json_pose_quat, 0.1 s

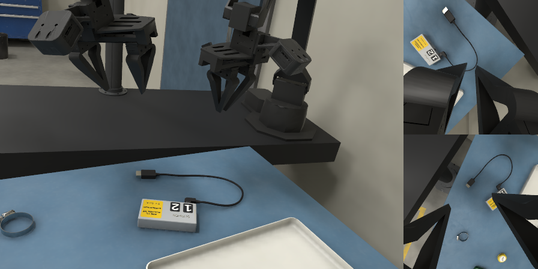R 332 -35 188, -11 30 -95, 63 76 17, 66. L 349 139 163, -9 -4 -100, -50 86 1, 14. Camera 848 -94 363, -84 34 -43, 31 94 14
{"right": {"position": [0.332, -0.035, 0.188], "rotation": [0.101, -0.324, -0.932, -0.127], "gripper": 0.066}, "left": {"position": [0.349, 0.139, 0.163], "rotation": [0.047, 0.260, -0.965, 0.009], "gripper": 0.014}}

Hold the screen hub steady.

{"right": {"position": [0.342, -0.032, 0.176], "rotation": [0.119, -0.384, -0.904, -0.149]}, "left": {"position": [0.355, 0.134, 0.154], "rotation": [0.054, 0.303, -0.951, 0.017]}}
